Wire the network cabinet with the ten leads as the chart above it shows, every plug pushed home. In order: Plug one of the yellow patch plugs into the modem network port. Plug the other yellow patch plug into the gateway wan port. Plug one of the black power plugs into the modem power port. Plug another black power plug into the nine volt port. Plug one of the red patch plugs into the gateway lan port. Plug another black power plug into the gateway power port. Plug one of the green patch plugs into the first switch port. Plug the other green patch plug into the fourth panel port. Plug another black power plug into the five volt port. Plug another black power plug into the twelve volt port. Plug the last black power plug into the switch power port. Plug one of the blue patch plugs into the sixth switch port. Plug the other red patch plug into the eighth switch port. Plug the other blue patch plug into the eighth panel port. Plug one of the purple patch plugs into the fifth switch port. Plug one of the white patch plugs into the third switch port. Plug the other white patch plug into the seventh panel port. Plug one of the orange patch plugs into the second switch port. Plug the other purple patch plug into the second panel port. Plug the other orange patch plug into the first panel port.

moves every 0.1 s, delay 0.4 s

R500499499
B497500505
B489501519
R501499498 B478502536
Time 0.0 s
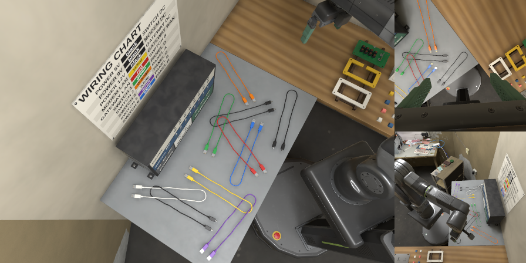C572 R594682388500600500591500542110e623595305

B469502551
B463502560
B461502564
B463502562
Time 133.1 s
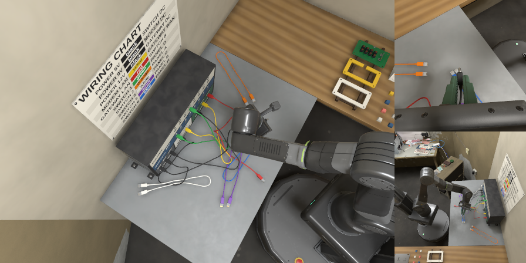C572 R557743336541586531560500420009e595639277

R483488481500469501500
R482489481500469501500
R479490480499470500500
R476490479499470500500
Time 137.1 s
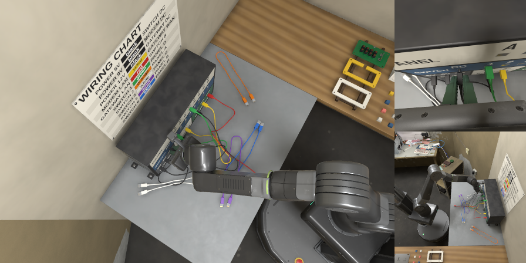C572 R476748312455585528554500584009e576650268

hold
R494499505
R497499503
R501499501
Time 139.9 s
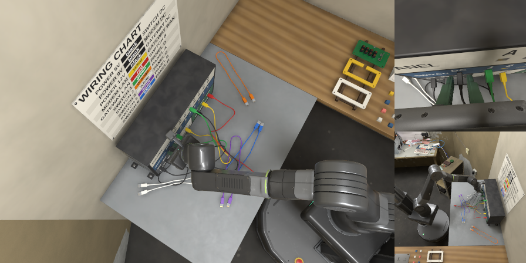C572 R476746313455584529553500584023e576650268

R553489512500518500500
R551493513500523499500
R549494513499526499500
R547496514499527500500
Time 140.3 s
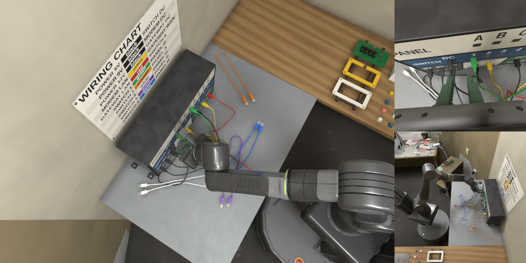C572 R493738314458584534563500578023e589641267

R545499515500528500500
R543503515500529499500
R541506515499529499500
R539510517499529499500
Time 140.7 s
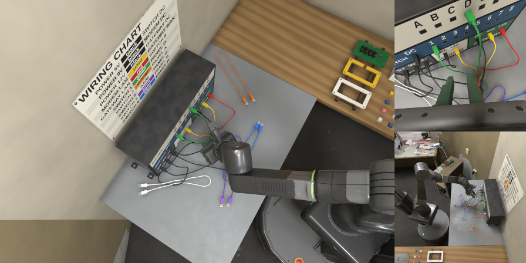C572 R512736319471585544585501553023e599636266

R538514519500529499500
R536518520500529500500
R536521521499528500500
R535525522499527500500
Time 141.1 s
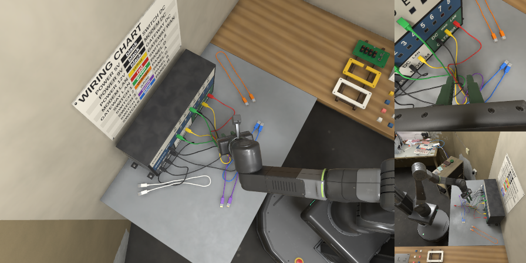C572 R529739326493586551599500513023e601635267

R534527523500525500500
R534528523500521500500
R533528522500516500500
R527529518500509500500
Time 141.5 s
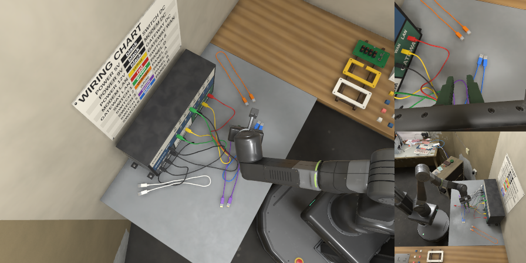C572 R544748335514586549596500471023e596638272

R519530513500504500500
R510525507
R505518502
R502509500
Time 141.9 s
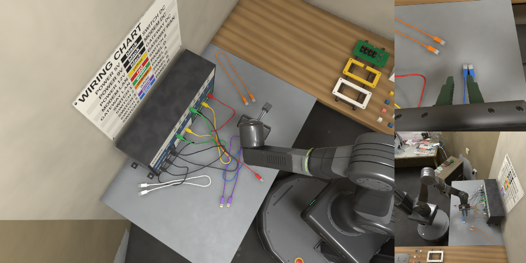C572 R558761344526586544586500449023e591642281

hold
hold
R500500499500500500496
R498503496500501500500
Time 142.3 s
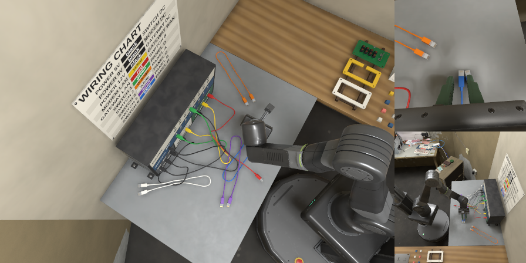C572 R560769346526586543585500448023e587646285

R495507492500503500492
R493510490501504500500
R493512490501504500500
R497513494
R500512498500501500506
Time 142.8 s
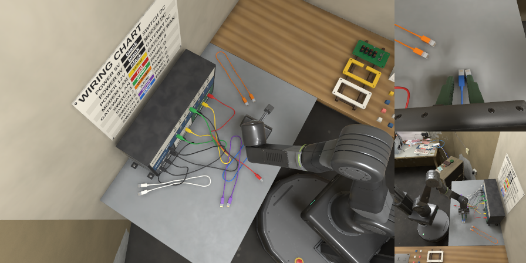C572 R560770345527586543585500447015e585647285

R502506498
R503501498500500500514
R505499497
R505500497500500500515
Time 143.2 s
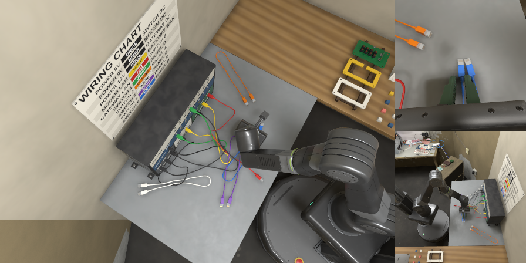C572 R557776342529586543582500443015e580651285

R504500498
R504498499499500500497
R504491501
R503485505500500500487
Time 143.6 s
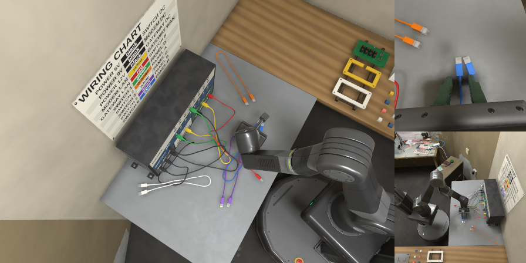C572 R558777341529586543582500443036e581650285

R503485510500500501500
R504489513
R503494510
hold
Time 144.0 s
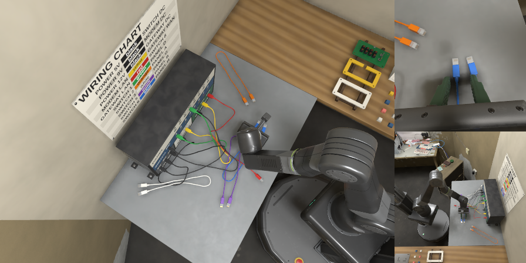C572 R559775341530586542582499443033e583648285

hold
hold
R502505499
R502511499
